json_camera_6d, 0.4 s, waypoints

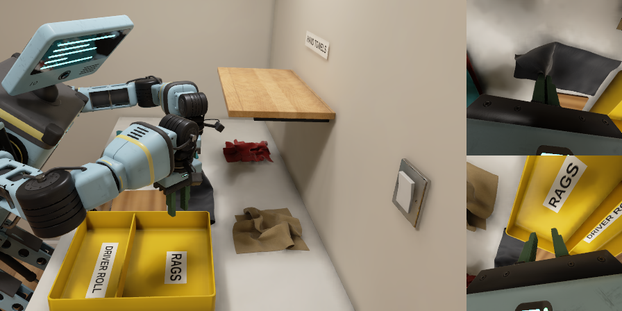R -137 129 1046, -7 87 49, -69 31 -65, 29. L -129 40 1327, -5 91 41, 10 41 -91, 2. Base. Camera 661, 5 -92 -40
{"right": {"position": [-0.137, 0.129, 1.046], "rotation": [0.717, 0.381, -0.584, -0.694, 0.309, -0.651], "gripper": 0.029}, "left": {"position": [-0.129, 0.040, 1.327], "rotation": [0.993, 0.002, 0.115, 0.104, 0.410, -0.906], "gripper": 0.002}, "base": [0.000, 0.000, 0.000]}

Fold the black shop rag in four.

{"right": {"position": [-0.137, 0.129, 1.046], "rotation": [0.717, 0.381, -0.584, -0.694, 0.309, -0.651], "gripper": 0.029}, "left": {"position": [-0.133, 0.054, 1.366], "rotation": [0.993, 0.011, 0.116, 0.102, 0.411, -0.906], "gripper": 0.000}, "base": [0.000, 0.000, 0.000]}
